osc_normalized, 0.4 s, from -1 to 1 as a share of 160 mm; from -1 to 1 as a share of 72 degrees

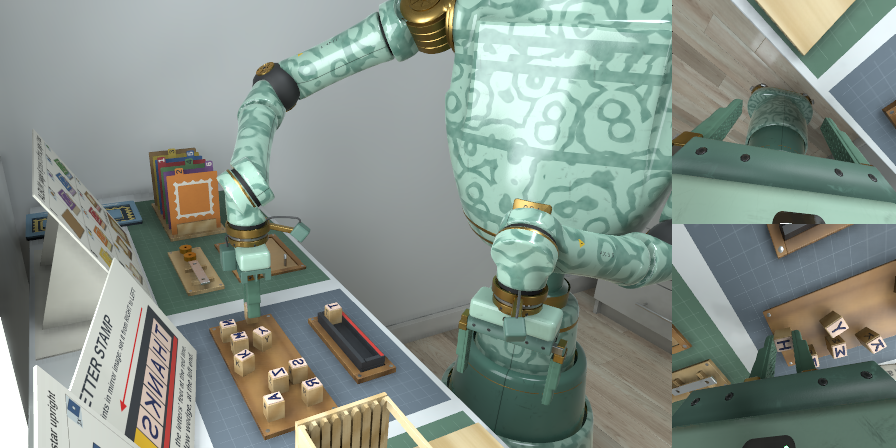R 408 -367 825, 0 1 -100, 62 79 1, 23. L 345 42 819, 0 0 -100, 0 -100 0, 110. Base. Camera 1010 177 1315, -78 -49 -39, -54 84 2

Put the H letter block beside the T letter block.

[-0.041, 0.083, 0.207, 0.001, 0.001, -0.109, 0.69, 0.000, 0.000, 0.000, 0.000, 0.000, 0.000, -1.00, 0.000, 0.000, 0.000]
